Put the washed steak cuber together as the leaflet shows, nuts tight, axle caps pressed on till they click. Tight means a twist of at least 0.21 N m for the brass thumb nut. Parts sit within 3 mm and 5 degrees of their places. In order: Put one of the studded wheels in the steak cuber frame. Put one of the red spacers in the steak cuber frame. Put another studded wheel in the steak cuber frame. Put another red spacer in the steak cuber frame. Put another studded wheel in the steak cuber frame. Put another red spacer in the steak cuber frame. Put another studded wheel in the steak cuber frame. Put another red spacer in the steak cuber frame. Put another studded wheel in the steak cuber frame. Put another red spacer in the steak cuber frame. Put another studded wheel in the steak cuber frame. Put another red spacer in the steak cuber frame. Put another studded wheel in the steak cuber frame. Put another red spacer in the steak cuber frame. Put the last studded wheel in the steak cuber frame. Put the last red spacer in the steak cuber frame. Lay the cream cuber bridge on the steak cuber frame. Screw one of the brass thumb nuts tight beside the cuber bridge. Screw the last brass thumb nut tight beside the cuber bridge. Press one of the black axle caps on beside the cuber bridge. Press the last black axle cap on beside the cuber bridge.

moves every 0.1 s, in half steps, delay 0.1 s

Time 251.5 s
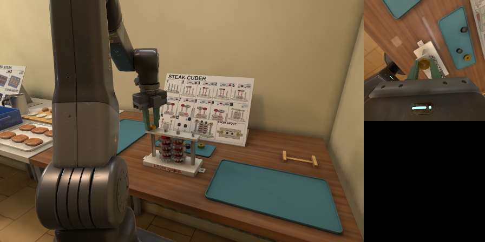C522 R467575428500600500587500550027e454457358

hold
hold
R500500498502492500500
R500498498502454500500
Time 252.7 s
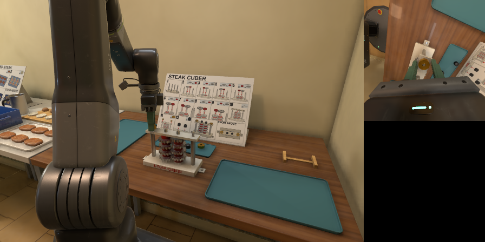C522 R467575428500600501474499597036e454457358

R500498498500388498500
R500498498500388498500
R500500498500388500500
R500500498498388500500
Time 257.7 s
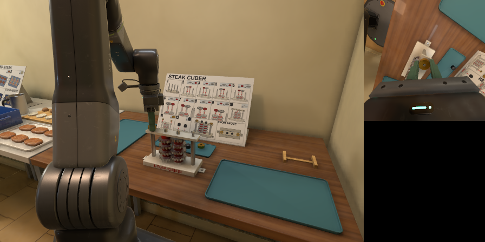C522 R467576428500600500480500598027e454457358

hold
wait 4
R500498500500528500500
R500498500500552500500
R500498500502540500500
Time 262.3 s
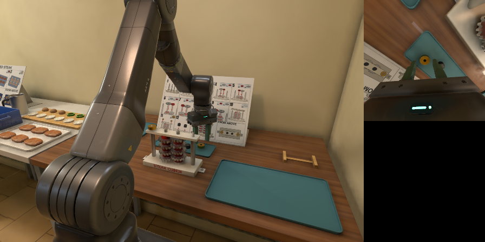C522 R513600451500600500411500455043e478479393

hold
R498498498
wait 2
R498512498
R498522498500500498500
R498526498
R498520498
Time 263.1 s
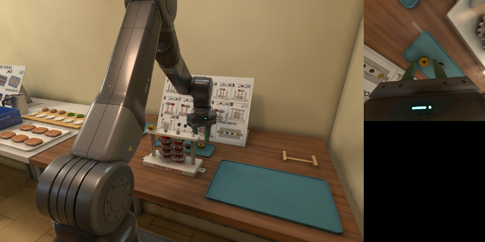C522 R513604451500600500411500455043e478480395

R498512498
hold
hold
R500498498500500500474
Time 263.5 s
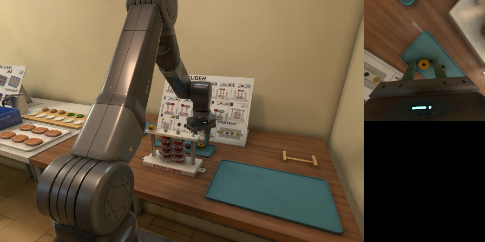C522 R513606451500600500411501455043e478481396

hold
hold
hold
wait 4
R500482500
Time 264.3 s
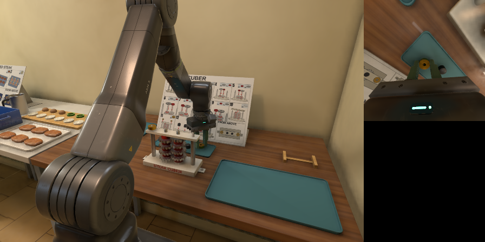C522 R513606451500600500411501455027e478481396

R498460498500496500500
R496434485500478500500
R492418474500458500500
R490422464500442500500
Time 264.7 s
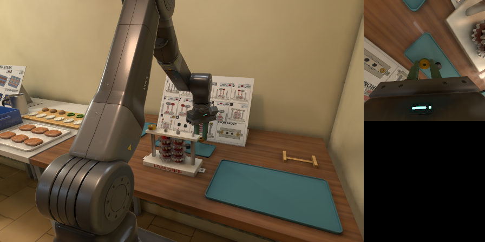C522 R512593448501600501420501441027e476474388

R491438460498434500500
R491446458498430500500
R489450458500430500500
R489450458500430500500
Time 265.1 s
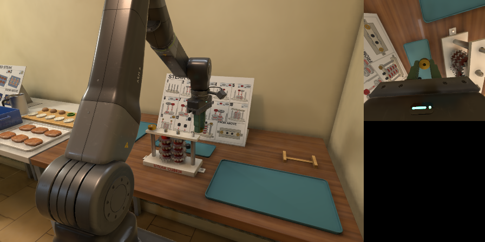C522 R510581440501600501460501409027e472466376

R489450458498430500500
R489452458498430500500
R489456458500430500500
R489460456500430500500
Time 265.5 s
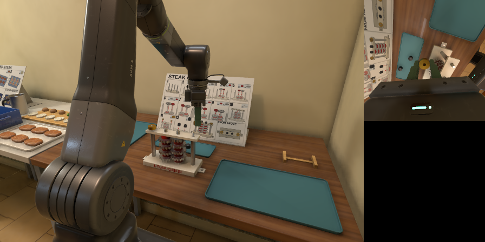C522 R508571431501600500512500401027e469460365

R488464451500430500500
R486474449500428500500
R487484447498430500500
R488500451498436500500
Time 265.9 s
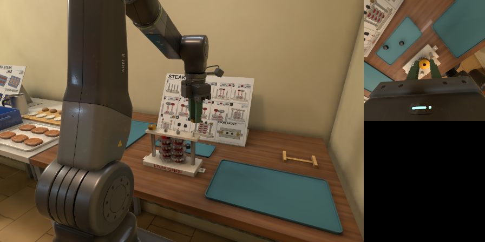C522 R505565420501600500561500421027e465456353

R491514458500442500500
R493518470500458500500
R496514485500474500500
R497506493
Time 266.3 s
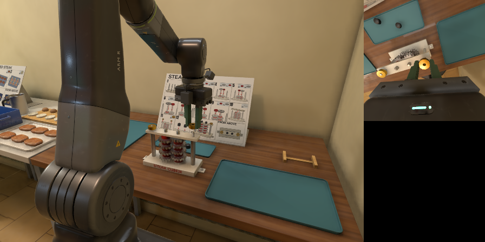C522 R503569414501600500583500444027e464455350

R498502498500496500500
hold
hold
hold
hold
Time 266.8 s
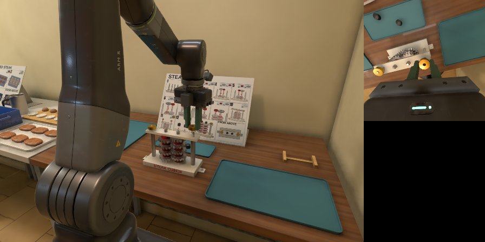C522 R503569414501600500584500446027e464455350

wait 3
R502504498500500502500
R502510500
R502514500
R500514500
R500514498
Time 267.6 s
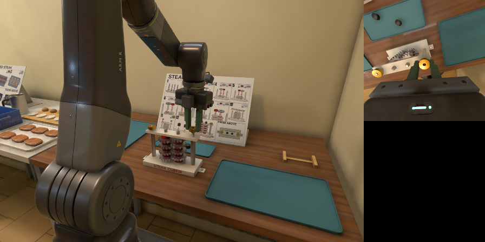C522 R504572414500600500584500446027e465456352

R500512498
R500508498
hold
R500500500
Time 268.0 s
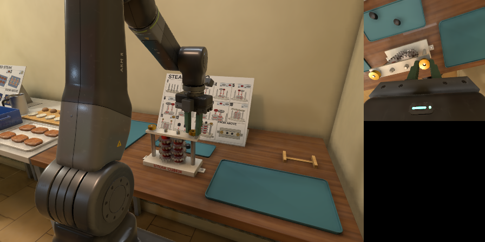C522 R504574414500600500584500446027e466456353

hold
R500500500500508500500
R500500500500550500500
R500500500500594500500
R500500500500612500500
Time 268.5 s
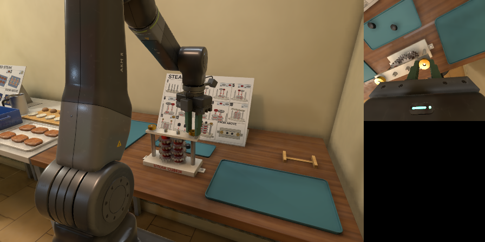C522 R504574414500600500559500419027e466456353

R500500500498616500500
R500500500498618500500
R500500500500618500500
R500500500500618500500
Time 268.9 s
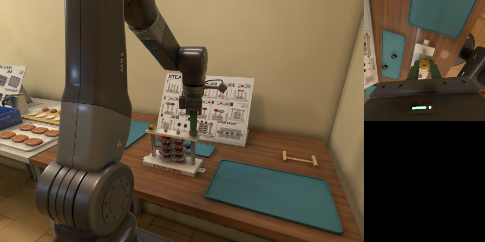C522 R504574413500600500476500403027e466456353

R500500500500618500500
R500500500500618500500
R500500500500616500500
R500500500500616500500
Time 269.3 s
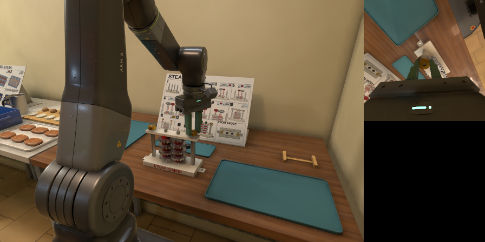C522 R504574413500600500410500457027e466456353

R500500500500618500500
R500500500500618500500
R500500500500618500500
R500500500500618500500
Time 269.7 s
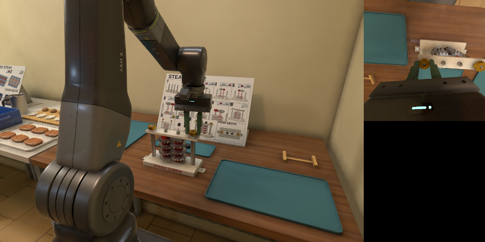C522 R504574413500600500410500543027e466456353

R500500500500618500500
R500502500500618500500
R500502500500616500500
R500502500500616500500
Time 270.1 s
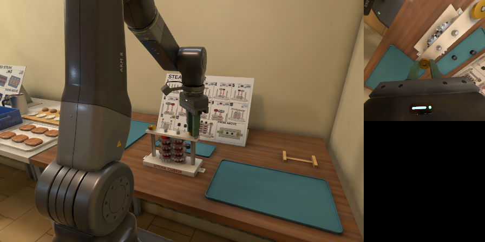C522 R504574413500600500476500597027e466456353

R500502500500618500500
R500502500500618500500
R500502500500618500500
R500502500500618500500
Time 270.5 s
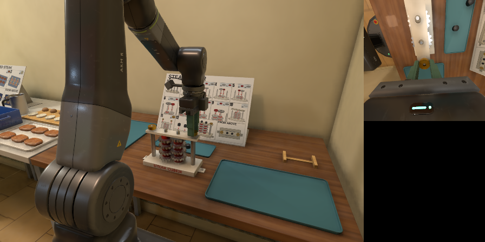C522 R504574414500600500560500580027e466456354

R500502500500618500500
R500502500500618500500
R500502500500610500510
R500502500500568500509
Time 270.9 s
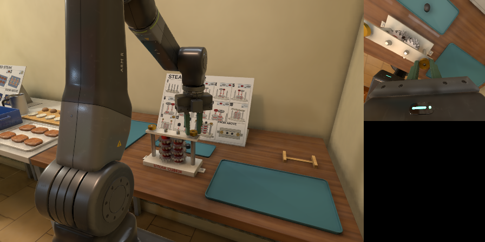C522 R504574414500600500600500506027e466456354

R500502500500524500500
hold
hold
hold
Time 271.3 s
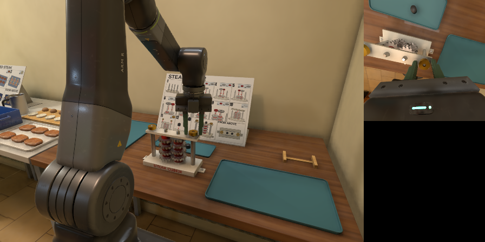C522 R504574414500600500600500495036e466456354

R498498498500492500500
R500498498502452500500
R500498498502410500500
R500500498500392500500
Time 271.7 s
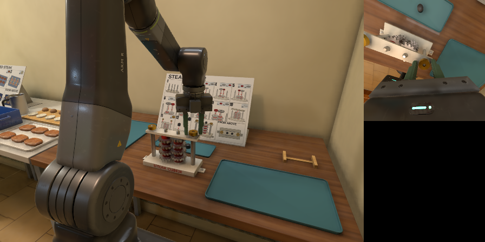C522 R504574414500600500596500529036e466456354

R498500498500390500500
R498500498500388500500
R500498498500388500500
R500498500500388500500
